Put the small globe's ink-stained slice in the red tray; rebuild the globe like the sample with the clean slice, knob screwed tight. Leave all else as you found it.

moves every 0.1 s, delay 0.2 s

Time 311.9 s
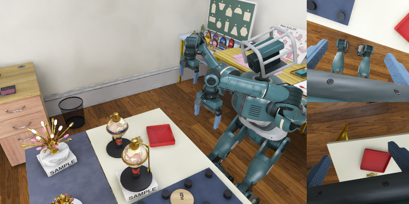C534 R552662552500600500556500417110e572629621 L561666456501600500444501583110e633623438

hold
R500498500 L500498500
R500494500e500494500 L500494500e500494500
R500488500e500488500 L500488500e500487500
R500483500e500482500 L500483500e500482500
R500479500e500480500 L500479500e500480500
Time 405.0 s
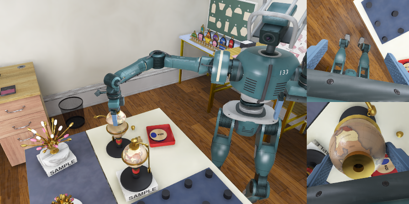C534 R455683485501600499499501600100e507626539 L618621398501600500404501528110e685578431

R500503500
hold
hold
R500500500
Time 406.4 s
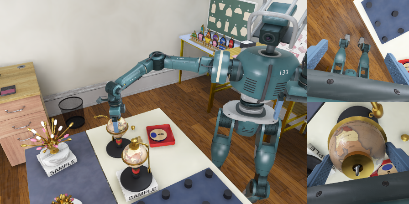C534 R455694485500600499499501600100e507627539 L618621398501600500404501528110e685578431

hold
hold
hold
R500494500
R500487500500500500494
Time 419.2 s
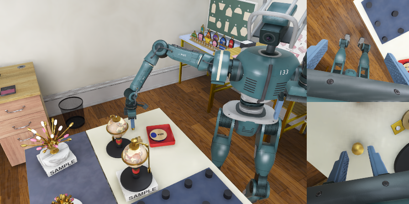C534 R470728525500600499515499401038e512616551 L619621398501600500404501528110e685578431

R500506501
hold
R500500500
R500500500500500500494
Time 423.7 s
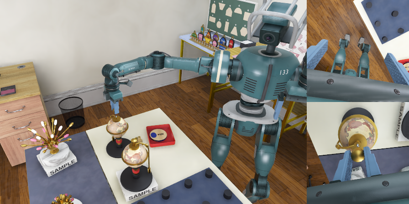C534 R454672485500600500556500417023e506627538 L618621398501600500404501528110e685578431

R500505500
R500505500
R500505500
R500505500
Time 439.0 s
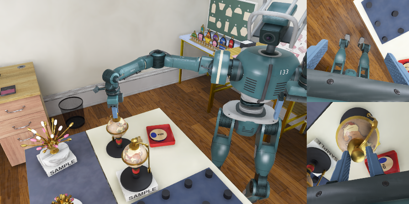C534 R454678485501600500487500599030e507625538 L618621398501600500404501528110e685578431

R500500500500446500500
R500500499499445500500
R500500500500445500500
R500500500500446500500
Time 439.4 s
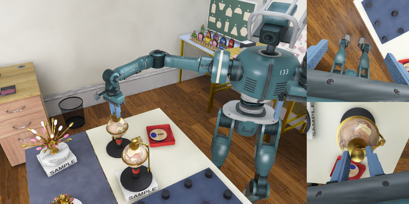C534 R454678485501600500425501566030e507625539 L619621398501600500404501528110e685578431

R500501500500446500500
R500500500500446500500
R500500500500446499500
R500500500500446499500
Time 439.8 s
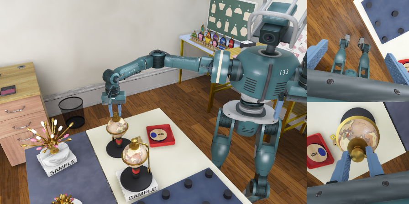C534 R454678485500600500402500479030e507625539 L618621398501600500404501528110e685578431

R500500500499447500500
R500500500499446500500
R500500501500445500500
R500500500500446500500
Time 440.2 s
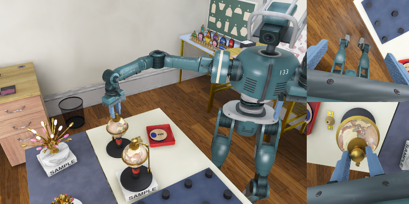C534 R454678485501600499448500414030e507625539 L618621398501600500404501528110e685578431

R500500500500446500500
R500500500500450500500
R500500500500469500500
R500500500500490500500
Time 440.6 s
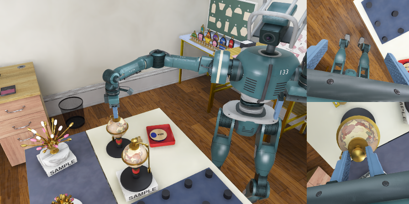C534 R454678485500600500528500404030e507625539 L618621398501600500404501528110e685578431

hold
R500500500500500500494
hold
R500500500500500500494
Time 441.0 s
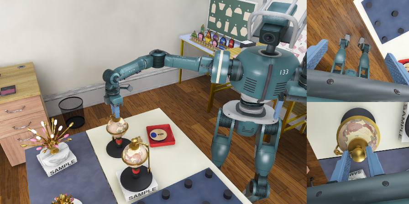C534 R454678485500600500553500415030e507625539 L618621398501600500404501528110e685578431

hold
R500500500500500500494
hold
R500500500500504500500
R500500501500523500500
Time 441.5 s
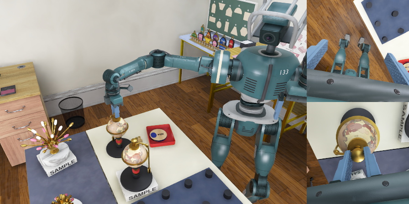C534 R454678485500600500554499416023e507625539 L619621398501600500404501528110e685578431

R500500501500543500500
R500500501500552500500
R500500500500554500500
R500500500500554500500
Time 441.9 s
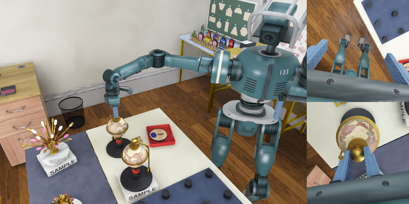C534 R454678485500600499512499401023e507624539 L619621398501600500404501528110e685578431

R500500500500554500500
R500500500501554500500
R500500500501554500500
R500500501500554500500
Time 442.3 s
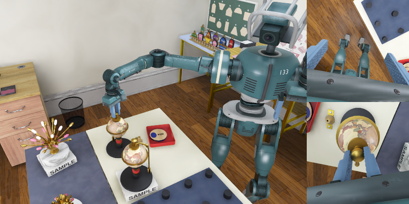C534 R454678485500600499436500423023e507624539 L619621398501600500404501528110e685578431

R500500500500554500500
R500500500500555500500
R500500500500555500500
R499500500500554500500
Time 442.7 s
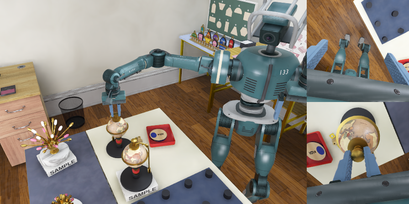C534 R454678485500600499400500495023e507624539 L619621398501600500404501528110e685578431

R499500500500553500500
R499500500501554500500
R499500500501554500500
R499500500500554500500
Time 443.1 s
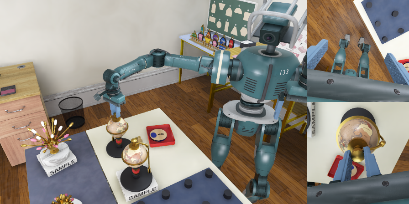C534 R454678485500600499428501570023e507624539 L619621398501600500404501528110e685578431

R499500500500554500500e500502501
R499500500500554500500
R499500500501555500500
R499500500501554500500
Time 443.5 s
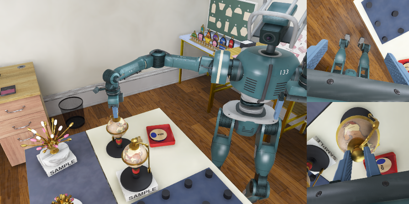C534 R454678485501600499503501600023e507624539 L619621398501600500404501528110e685578431

R499500501501554500500
R500500501501554500500
R500500501501554500500
R500500501501554500500
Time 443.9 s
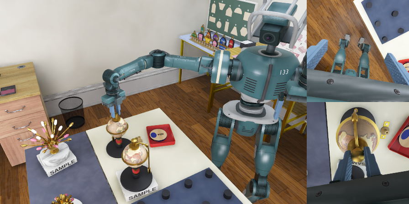C534 R454678485501600499568500574023e507625539 L619621398501600500404501528110e685578431

R500500501501554500500
R499500501501554500500
R499500501500551500500
R500500501500532500500
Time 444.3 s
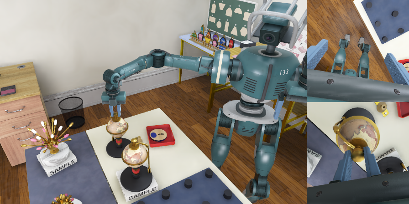C534 R454678485500600499600500490023e507624539 L619621398501600500404501528110e685578431

hold
hold
hold
R500500501500500500510
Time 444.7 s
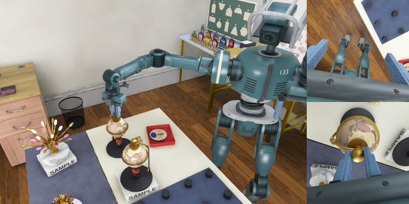C534 R454678485500600499589499454023e507624539 L618621398501600500404501528110e685578431

R500500501500500500507
R500500500
hold
R500500499500488500500
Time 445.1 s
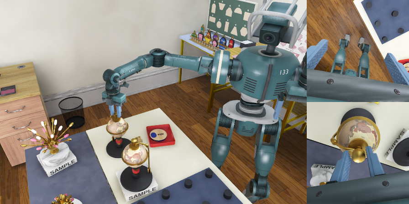C534 R454678485500600499589500454031e507623539 L618621398501600500404501528110e685578431

R500500500500466500500
R500500500500451500500
R500500500500447500500
R500500500500446500500
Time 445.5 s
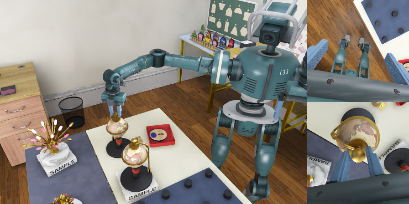C534 R454678485500600499599500485030e507624539 L618621398501600500404501528110e685578431

R500500500500446500500
R500500500500446500500
R500500500500446500500
R500500500500446500500
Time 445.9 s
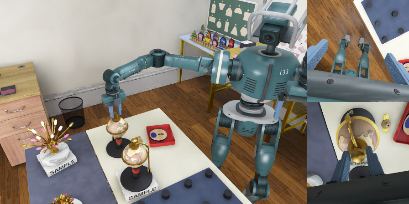C534 R454678485500600499578500562030e507624539 L619621398501600500404501528110e685578431

R500500500500446500500
R500500500500446500500
R500500500500446500500
R500500500500446500500
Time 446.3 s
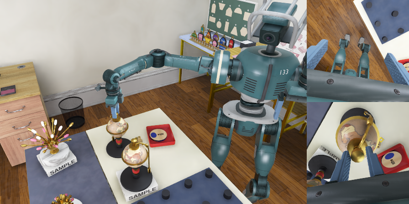C534 R454678485500600500507500600030e507624539 L619621398501600500404501528110e685578431

R500500500499446499500
R500500500499446499500
R499500499500446500500
R499500500500446501500
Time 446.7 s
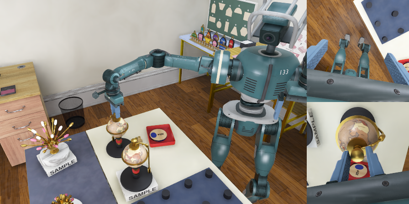C534 R454678485501600499432501573030e507624539 L619621398501600500404501528110e685578431

R500500500499446500500
R501500500500446500500
R500500500500446500500
R500500500500447500500
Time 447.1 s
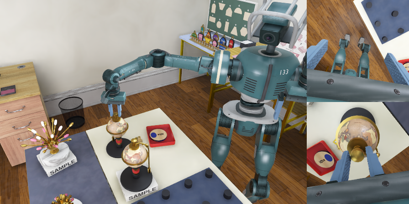C534 R454678485501600499400501499030e507624539 L619621398501600500404501528110e685578431

R500500500500446500500
R500500500500446500500
R500500500500446499500
R500500500500446499500
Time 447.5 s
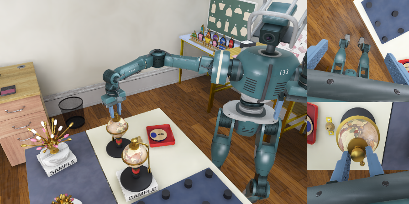C534 R454678485500600500425500434030e507624539 L618621398501600500404501528110e685578431

R500500500499446500500
R500500500500446500500
R500500500500446500500
R500500500500458500500
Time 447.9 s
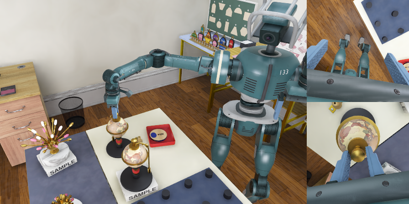C534 R454678485500600499508499400030e507624539 L618621398501600500404501528110e685578431

R500500500500480500500
hold
R500500500
R500500500500500500494
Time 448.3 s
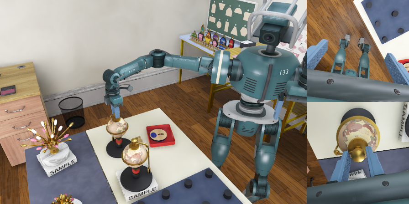C534 R454678485500600500553500415030e507624539 L618621398501600500404501528110e685578431

hold
hold
R500500500500500500494
hold
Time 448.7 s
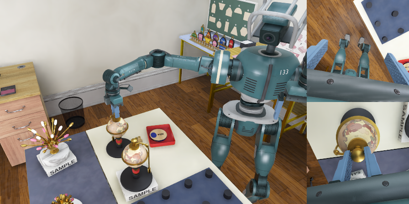C534 R454678485501600500554499416024e507624539 L619621398501600500404501528110e685578431

hold
R500500501500513500500
R500500501500534500504
R500500500500549500500
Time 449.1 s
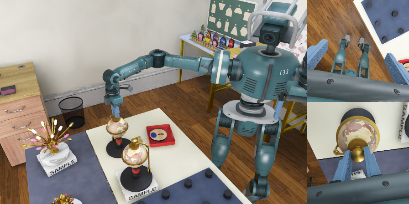C534 R454678485501600500551499414023e507624539 L619621398501600500404501528110e685578431

R500500500500554500500e499504500
R500500500500554500500
R500500500501553500500
R500500500501554500500
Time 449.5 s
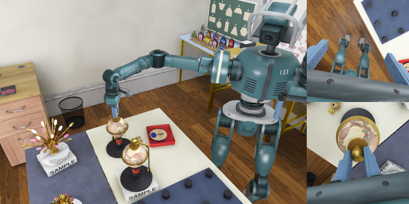C534 R454678485501600499481499402023e507625539 L619621398501600500404501528110e685578431

R500500501501554500500
R500500501501554500500
R500500500501555500500
R500500500500554500500
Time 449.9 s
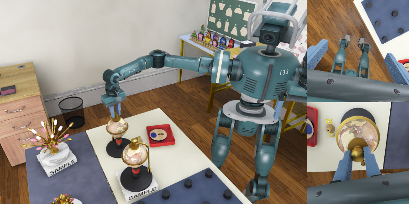C534 R454678485501600499416500446023e507625539 L619621398501600500404501528110e685578431

R500500500500554500500
R500500500500554500500
R499500500500554500500
R499500500500554500500
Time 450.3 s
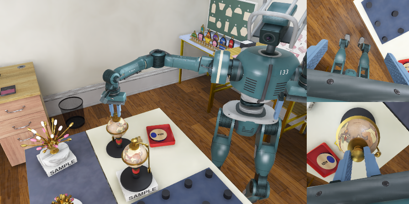C534 R454678485501600499403501526023e507624539 L619621398501600500404501528110e685578431

R499500500501554500500
R499500500501554500500
R499500500500554500500
R500500500500555500500
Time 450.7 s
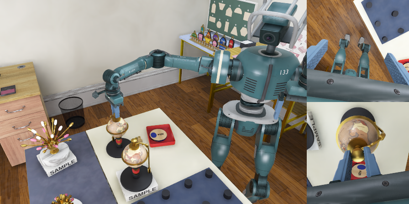C534 R454678485501600499453501588023e507625539 L619621398501600500404501528110e685578431

R499500500500554500500
R499500500501554500500
R499500501501555500500
R500500501501554500500
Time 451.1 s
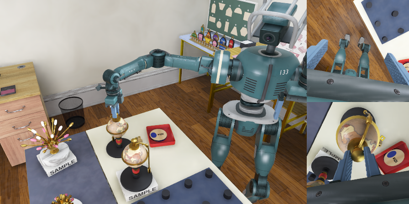C534 R454678485501600499523501597023e507624539 L619621398501600500404501528110e685578431

R500500501501554500500
R499500501501554500500
R499500501501554500500
R500500501501554500500
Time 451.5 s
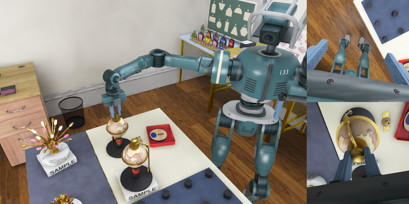C534 R454678485500600499587500549023e507624539 L619621398501600500404501528110e685578431

R500500501500555500500
R500500501500542500500
R500500501500520500500
hold
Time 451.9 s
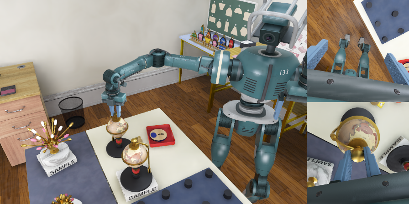C534 R454678485500600499593500462023e507623539 L619621398501600500404501528110e685578431

hold
R500500500500500500510
R500500500500500500507
R500500500
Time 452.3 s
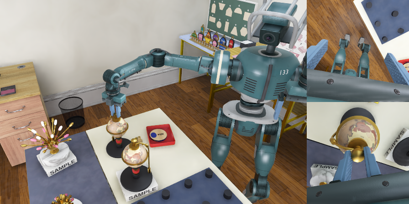C534 R454678485500600499588500453024e507623539 L618621398501600500404501528110e685578431

hold
R500500500500496500500
R500500500500478500500
R500500500500460500500
